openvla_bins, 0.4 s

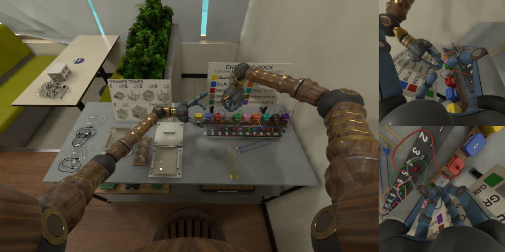R 271 -115 996, 0 59 81, 10 -80 59, 1, tips 0 -9 178, 11 3 179, -3 11 179, -14 -3 180. L 101 -81 892, 100 0 0, 0 81 -58, 40, tips 0 30 163, 146 0 157, 0 -30 163, -146 0 157. Base. Head 0 54. Camera 886, 0 -58 -81

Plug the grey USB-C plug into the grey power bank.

128 133 134 129 128 128 0 128 128 128 128 128 128 128 128 128 128 128 128 128 128 128 128 128 128 52 128 128 128 128 128 128 128 128 128 128 128 128 128 128 128 128 128
